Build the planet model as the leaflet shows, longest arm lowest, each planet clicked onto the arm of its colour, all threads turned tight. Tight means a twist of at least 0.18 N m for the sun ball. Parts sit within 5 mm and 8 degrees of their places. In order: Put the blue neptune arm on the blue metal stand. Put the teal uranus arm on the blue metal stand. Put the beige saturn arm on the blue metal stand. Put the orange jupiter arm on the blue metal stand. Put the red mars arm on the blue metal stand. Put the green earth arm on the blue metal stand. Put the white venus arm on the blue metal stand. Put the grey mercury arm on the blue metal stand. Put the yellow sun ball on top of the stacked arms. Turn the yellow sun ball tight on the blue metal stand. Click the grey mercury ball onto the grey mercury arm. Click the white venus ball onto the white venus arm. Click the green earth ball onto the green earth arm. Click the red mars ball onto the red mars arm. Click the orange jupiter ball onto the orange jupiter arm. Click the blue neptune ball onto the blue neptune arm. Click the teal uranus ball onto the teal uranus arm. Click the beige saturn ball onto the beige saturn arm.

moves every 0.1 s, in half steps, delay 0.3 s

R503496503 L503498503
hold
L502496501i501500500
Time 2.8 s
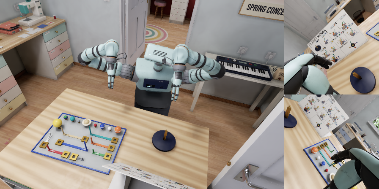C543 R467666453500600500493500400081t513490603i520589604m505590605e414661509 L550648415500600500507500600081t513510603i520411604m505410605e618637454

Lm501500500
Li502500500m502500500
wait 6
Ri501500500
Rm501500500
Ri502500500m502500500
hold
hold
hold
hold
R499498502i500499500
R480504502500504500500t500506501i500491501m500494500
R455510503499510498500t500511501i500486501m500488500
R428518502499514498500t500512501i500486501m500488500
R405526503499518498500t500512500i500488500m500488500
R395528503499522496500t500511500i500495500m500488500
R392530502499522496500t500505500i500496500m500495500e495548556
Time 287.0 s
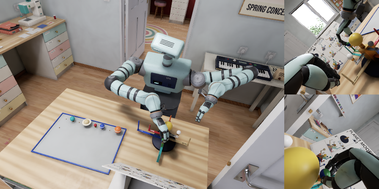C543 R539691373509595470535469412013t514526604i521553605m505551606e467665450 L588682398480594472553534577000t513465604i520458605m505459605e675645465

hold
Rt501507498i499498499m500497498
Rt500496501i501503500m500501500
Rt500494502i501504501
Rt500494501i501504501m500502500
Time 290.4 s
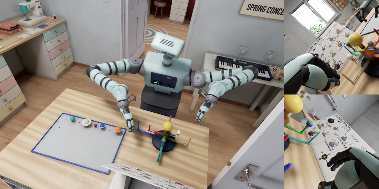C543 R489696394509594468529467410035t513516604i520564606m506563606e430667486 L589682399480594472553535577000t513465604i520458605m505459605e675645465

R388528550501504497500
R390528549500504500500
R393526547500504500500
R409522538500504500500
R433514528500504500500
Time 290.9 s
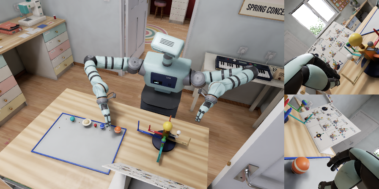C543 R461704406509594467524466409035t513516604i520564606m506563606e424665508 L588682399480594472553535577000t513465604i520458605m505459605e675645464

R461508517
R486502508
hold
R501496502
hold
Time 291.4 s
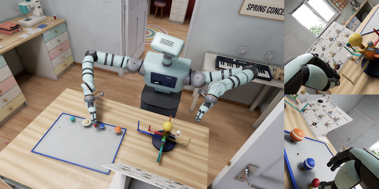C543 R442709414508594466522465409035t513516604i520563606m506563606e423662521 L588682399480594472553534577000t513465604i520458605m505459605e675645464

hold
hold
hold
R505498502
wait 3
R501510502t500502500i500498499m500498499
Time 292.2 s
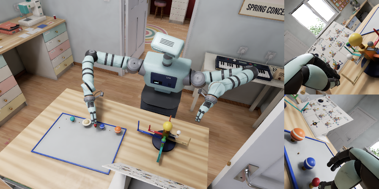C543 R442709414508594467522466409035t513516604i520563606m506563606e423662521 L588682399480594472553534577000t513465604i520458605m505459605e675645464

R501522502t500507499i500496499m500496499
R501524502t500502500i500499500m500499500
R501522502t500506499i500497500m500497499e500504491
R501520502t500500501i500501500m499500500
R501516502t500498500i500499500m500500501
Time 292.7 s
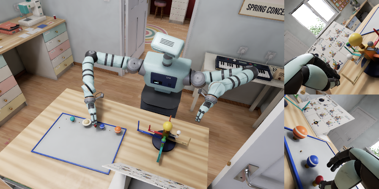C543 R442713414508594467522466409029t513519604i520561605m506561605e423663520 L588682399480594472553534577000t513465604i520458605m505459605e675645464

R501508502t500497501m500501501
hold
hold
hold
Rt500503500i500498500m500497500
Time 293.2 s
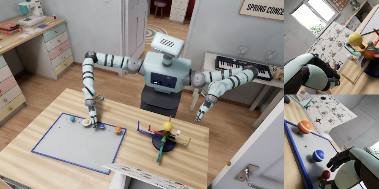C543 R442717414508594467522466409030t513518605i520560605m505561606e423664519 L588682399480594472553534577000t513465604i520458605m505459605e675645464

Rt500509500i500493500m500491500
Rt500512500i500489500m500489500
Rt500505499i500499500m500498499
Rt500501500i500499500m500498500
Rt500502499i500499500m500498499
Rt500507498i499494499m500494499
Rt501513496i499493498m500493497
Rt501509497m500495498
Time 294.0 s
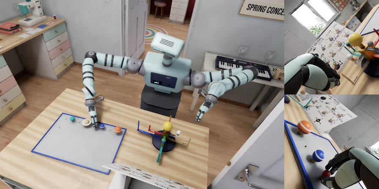C543 R442717414508594467522466409015t513526604i520555605m505553605e423664519 L588682399480594472553534577000t513465604i520458605m505459605e675645464

Ri500496499
hold
Rt500509497m499495498
Rt500509498i499496499
R501494502
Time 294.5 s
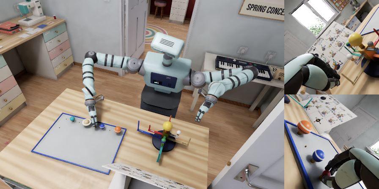C543 R442717414508594467522466409010t513528604i520551605m506550605e423664519 L588682399480594472553534577000t513465604i520458605m505459605e675645464

R501472502
R505446502t501510497i499495499
R518426499500502500500t501510497i499495498m500494498
R535416496500504500500i499494498
R565428493500508500500t501511497
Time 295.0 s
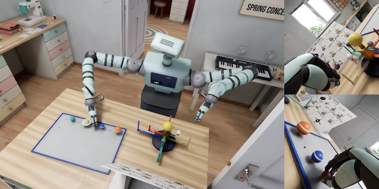C543 R442715414508594467522466409009t513529604i520551605m505550605e423664520 L588682399480594472553534577000t513465604i520458605m505459605e675645464

R593446486500512500500t501512496m500494497
R608460483500514500500
R616468483500516500500
R619472483499516498500
R621472482499516498500e522504393
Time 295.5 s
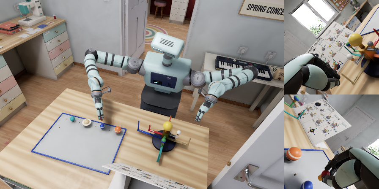C543 R456697412506594467516466407008t513530604i520551605m505550605e424660517 L588682399480594472553534577000t513465604i520458605m505459605e675645464

R619474483500516500500e539496382
R620474485500516500500e556490376
R620474485500516500500i499497499e572480379
R617476484498516501500m500498500e586474387
R613482484497516499500t499492503i501504501m500504502e595472400
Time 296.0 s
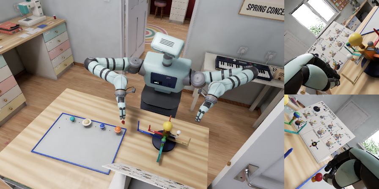C543 R488690406501594466502466406000t514537602i519547604m505545603e429661490 L588682399480594472553534577000t513465604i520458605m505459605e675645464

R603488488499514498500t500497502i500502501m500502502e593472420
R569506493500510500500t500503499i500499500m500499500e569486447
R533520497t500495501i500500501m500502501
R507516501
R497504504t499493502
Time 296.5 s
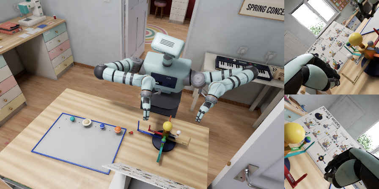C543 R520685401496594466488466407001t513534603i520548604m505547604e453654462 L589683398480594472553534577000t513465604i520458605m505459605e675645464

hold
hold
hold
hold
hold
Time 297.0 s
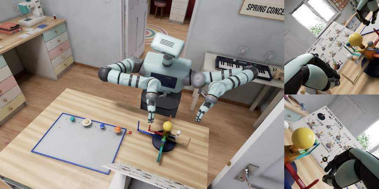C543 R524689401495594466487466407006t513530604i520549605m505548605e457654459 L588682399480594472553534577000t513465604i520458605m505459605e675645464

R495496503
hold
hold
hold
R484496504506498503500t500494500i500506500m500506500
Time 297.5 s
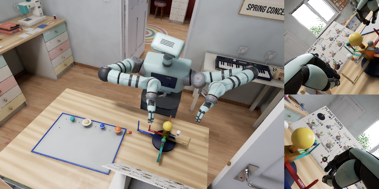C543 R524689401495594466487466407006t513530604i520549605m505548605e457654459 L589682399480594472553534577000t513465604i520458605m505459605e675645464

R466494505515496506500t500489500i500512500m500512500
R445490508522494511500t500489500
R427490509529490516500
R418504509534486520500
R419522511535486522500
R440550508525490516500
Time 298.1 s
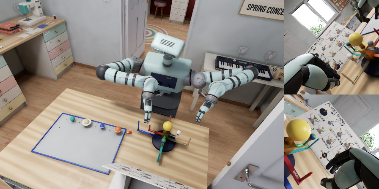C543 R517688402491597475491475404024t512521604i520558605m505558605e452653462 L589683398480594472553534577000t513465604i520458605m505459605e675645464

R466572505514494508500
R486580503
R497576502501500502500
R499562503
R502542503
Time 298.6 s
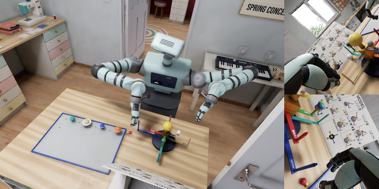C543 R499699404478598499503499400030t512518604i520560605m505560605e444658468 L589682399480594472553534577000t513465604i520458605m505459605e675645465

R502520503
R499504503
hold
hold
R497508502
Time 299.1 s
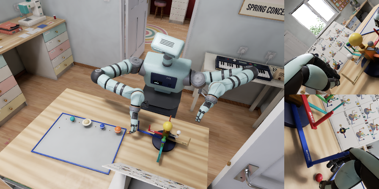C543 R499714404478597499503500400030t512518604i520560605m505560605e443666467 L589682399480594472553534577000t513465604i520458605m505459605e675645465

R494522501500498500500
R494524501
R494522501
R494518501
R497516502
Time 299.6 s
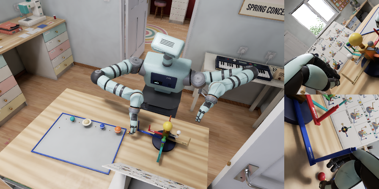C543 R498717404477597499504500400030t512518604i520560605m505560605e443668467 L589682399480594472553534577000t513465604i520458605m505459605e675645465

R497508502
hold
R499498503
hold
hold
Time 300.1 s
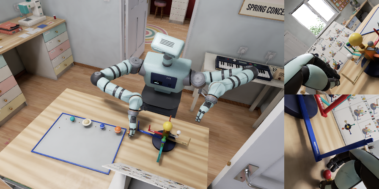C543 R497722404478597499504500400030t512518604i520560605m505560605e442671468 L589682399480594472553534577000t513465604i520458605m505459605e675645465

hold
Rt500505500i501495500m500496500
hold
Ri500495500m500495500
Rt500504500i500495500m500495500
Rt500504500i500495500m500496500
Ri500495500m500495500
Rt500504500i500494500m500495500
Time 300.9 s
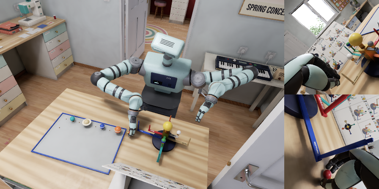C543 R497722404478597499504500400021t513522604i520556605m505556605e442671468 L589682399480594472553534577000t513465604i520458605m505459605e675645465

Rt500502500i500494500m500495500
Rt500501500i500498500m501500500
Rt501506498i499498498m500499498
Rt501511497i499496498m500497498
Rt501512496
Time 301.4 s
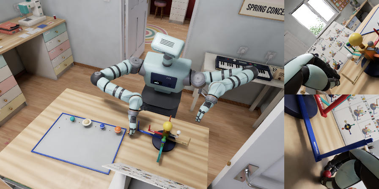C543 R497722404478597499504500400013t512525605i521550606m505550606e442671468 L589682399480594472553534577000t513465604i520458605m505459605e675645465

Rt501509498
Rt501507498
hold
hold
R499474503
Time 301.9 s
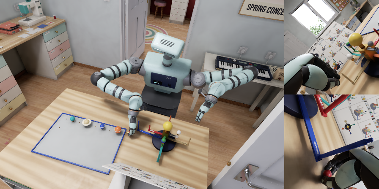C543 R497722404478597499504500400012t513527604i521551606m505551605e442671468 L589682399480594472553534577000t513465604i520458605m505459605e675645464

R500452504500500496500
R499448514500500479500
R494460526502498462500
R490476535504498447500
R489488541504498438500t501509498
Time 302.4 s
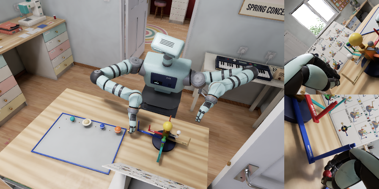C543 R497716404481598499504500400012t513526604i521550606m505551605e442669468 L589682398480594472553534577000t513465604i520458605m505459605e675645465

R490496543502498435500t501510497i498495498m500496498
R491500542504498434500i498494498
R491504542504498434500
R493506541504498434500
R493508541505496435500
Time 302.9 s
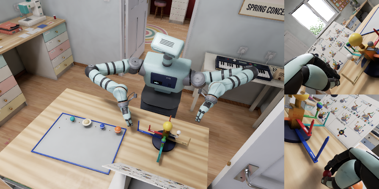C543 R496711414533594502506500400011t513526604i520550605m505551605e429672487 L588682399480594472553535577000t513465604i520458605m505459605e675645465

R493512541506498437500
R495514535504500442500
R495518528503498452500
R498524517503498469500
R500528509502500483500
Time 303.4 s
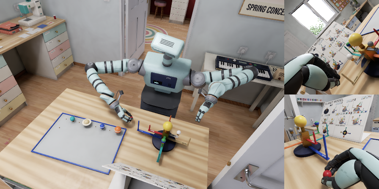C543 R496713425580560507508500400011t513526604i520550605m505550605e423680508 L588682399480594472553535577000t513465604i520458605m505459605e675645464

R501518506t501509497i499495498m500497499
Rt501507498i500496499m500498500
hold
R501498502
Rm500497499
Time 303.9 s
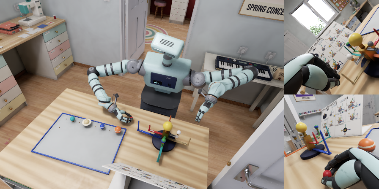C543 R496718428590542508509500400011t513526604i520550605m505550605e423694514 L588682399480594472553534577000t513465604i520458605m505459605e675645464

hold
R501498502
R503498501
hold
hold
hold
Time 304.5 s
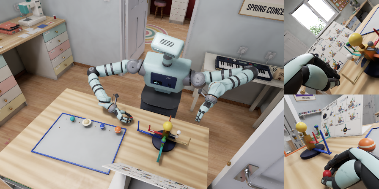C543 R496718428590542508509500400012t513526604i521551606m506551605e424694514 L588682399480594472553534577000t513465604i520458605m505459605e675645464

R501502502
R501508502
R501510502
R499508503
R499504503
hold
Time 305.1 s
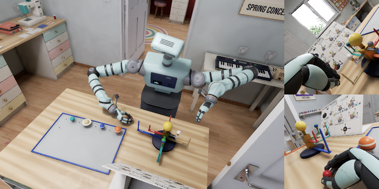C543 R496720428590542508509500400012t513526604i521551606m506551605e424695514 L588682399480594472553534577000t513465604i520458605m505459605e675645464

Rt501508498m499496498
Rt501509498i498495498
Rt501507498
Rt500502500i500498500m500499500
Rt500499500i501500500m501501501
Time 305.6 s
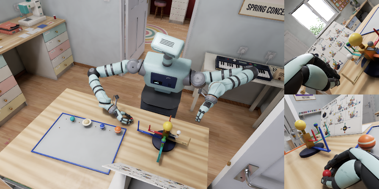C543 R496721428590542508509500400011t514527604i521551606m505550605e424696514 L589682399480594472553534577000t513465604i520458605m505459605e675645464

Rt500498500i501501500m501502501
Rt500498500i500502500m501503500
Rt500497500i499503500m500503500
Rt500494500i500507500m500507500
Rt499491500i499510499m500510500
Rt499494500
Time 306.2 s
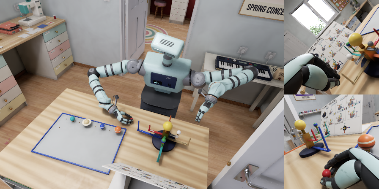C543 R496721428590542508509500400016t514524604i521553606m506553605e424696514 L588682399480594472553534577000t513465604i520458605m505459605e675645464

Ri499505500
hold
hold
Ri500499500
hold
R501498502
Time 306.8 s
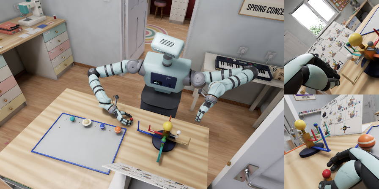C543 R496721428590542508509500400034t513516604i520563606m506563605e424696514 L588682399480594472553534577000t513465604i520458605m505459605e675645464

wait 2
R501478502i500499500m499499500
R501460502499500503500t500505499i500497499m499497499
R501458502494496510500t500502500i500498500m500498500
R503466501490490519500t500504500i500498500m500498500
R504478503485486531500t500499500i500501500m500501500
R504486503480484539500t500499500i500501500m500499500
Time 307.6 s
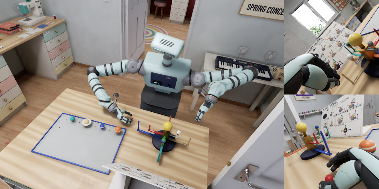C543 R496716428589544508509499400030t513518604i520561605m505561605e423693514 L588682399480594472553534577000t513465604i520458605m505459605e675645464

R505488504479482540500i500501500m501500500
R505488504477484541500m500499500
R506490503474486540500
R507492505472486539500i500499500
R506490506471486537500
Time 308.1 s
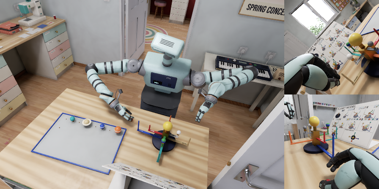C543 R497713428570571510525489404030t513518604i520561605m506561605e423684510 L588682399480594472553534577000t513465604i520458605m505459605e675645464

R506490506470488536500
R506492506470490533500
R504494507469492531500
R504494507469492527500
R504494507473494522500
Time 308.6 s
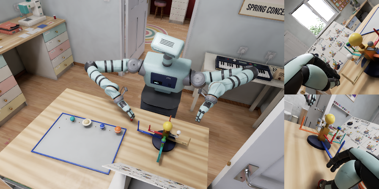C543 R497712429539592493543475413029t513518604i520560605m505560605e423678508 L588682399480594472553534577000t513465604i520458605m505459605e675645464

R503496505481496515500
R502496503489498509500
hold
R501498502498500501500
hold
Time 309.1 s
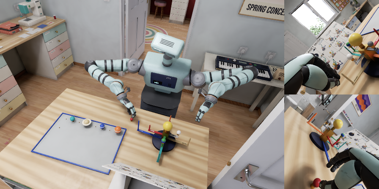C543 R497711429521594473554466423029t513518604i520560605m505560605e422677510 L589682399480594472553534577000t513465604i520458605m505459605e675645464

hold
R498510501
R498524501
R498526501
R498522501
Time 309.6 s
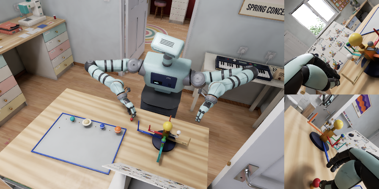C543 R497711429520594472554466423029t513518604i520560605m505560605e422677510 L588682399480594472553534577000t513465604i520458605m505459605e675645464

R501520502
R502518503
R501508502
hold
hold
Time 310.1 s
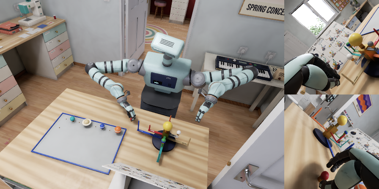C543 R497719429520594472554466423029t513518604i520560605m505560605e422682510 L588682399480594472553534577000t513465604i520458605m505459605e675645464

hold
Rt500505500i500495500m500495500
Rt500510500i500489500m500489500
Rt500511500i500489500m500489500
Rt500503499i500498499m500498499
Rt501507498i499497499m500498499
Rt501512496i499495498m500496497
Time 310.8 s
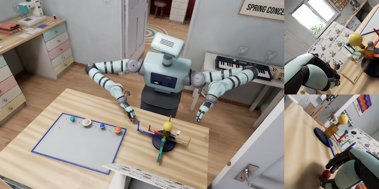C543 R497719429520594472554466423014t513525604i520552606m505552605e423683510 L588682399480594472553534577000t513465604i520458605m505459605e675645464

Ri499494498
Ri499493498m500494498
Rt501510497
hold
hold
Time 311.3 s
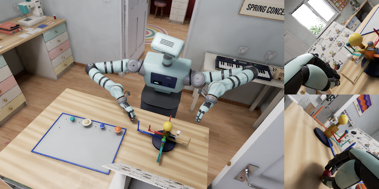C543 R497719429520594472554466423011t513528604i520552605m505551604e423683510 L588682399480594472553534577000t513465604i520458605m505459605e675645464

R501476502
R501452502
R505432497500504500500
R513422490500510500500
R527424475502522499500
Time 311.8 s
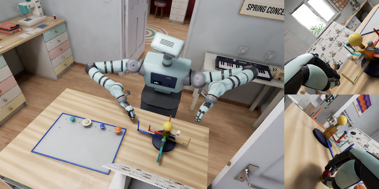C543 R497716429520594472554466423011t512527604i520551605m506551605e423682510 L588682399480594472553534577000t513465604i520458605m505459605e675645464

R544430457500534500500
R557438443500544500500
R565446436500550500500
R568450434498554501500
R568454434497554502500
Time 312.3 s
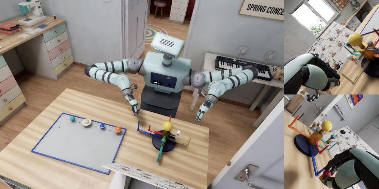C543 R504697421514594470537467413011t512527604i520551605m506551605e425676497 L588682399480594472553534577000t513465604i520458605m505459605e675645464

R563464441497548502500
R552478454497540502500
R530500472497524502500
R512518489498510501500t502511497
R501516497
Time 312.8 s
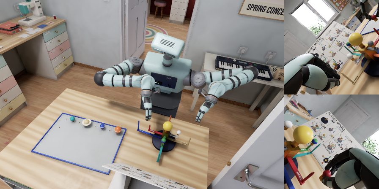C543 R522686402497594466491466406011t512527604i520551605m506551605e454663458 L589683398480594472553534577000t513465604i520458605m505459605e675645464

hold
hold
hold
hold
hold
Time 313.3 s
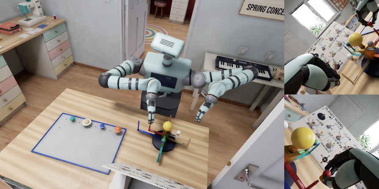C543 R524689400495594466487466407011t513528604i520551605m506551605e457664456 L589682399480594472553534577000t513465604i520458605m505459605e675645464

R496496505
R496496505500502500500
hold
hold
R502502503500498496500
R503508505501498493500
